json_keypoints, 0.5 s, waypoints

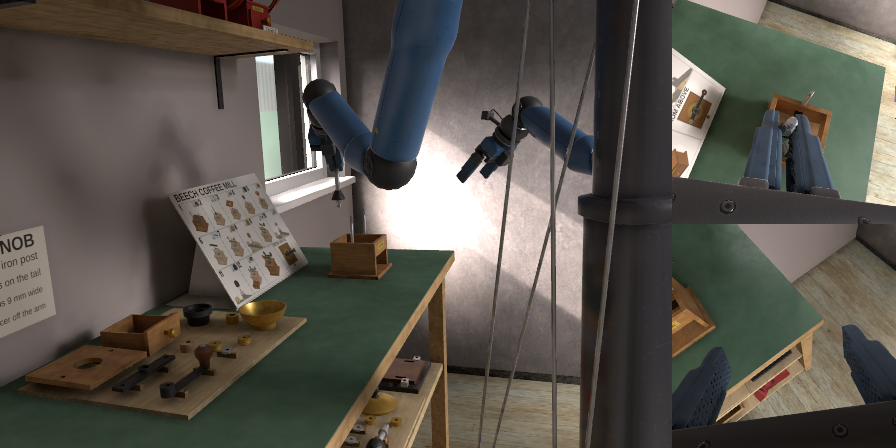R 623 -148 1040, 64 30 -71, 42 -91 0, 94. L 655 224 1094, 59 -31 -75, -46 -89 0, 11. Base. Camera -799 655 1219, 94 -27 -18, -29 -96 -6
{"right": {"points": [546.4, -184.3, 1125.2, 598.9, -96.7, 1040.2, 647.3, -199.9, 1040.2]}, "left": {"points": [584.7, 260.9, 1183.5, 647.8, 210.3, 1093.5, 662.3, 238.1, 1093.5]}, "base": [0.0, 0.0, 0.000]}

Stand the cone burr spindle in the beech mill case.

{"right": {"points": [546.2, -184.4, 1125.3, 598.6, -96.7, 1040.4, 647.1, -199.9, 1040.4]}, "left": {"points": [609.6, 217.2, 1113.0, 668.3, 162.2, 1023.4, 680.0, 178.4, 1023.3]}, "base": [-0.1, 0.0, 0.000]}
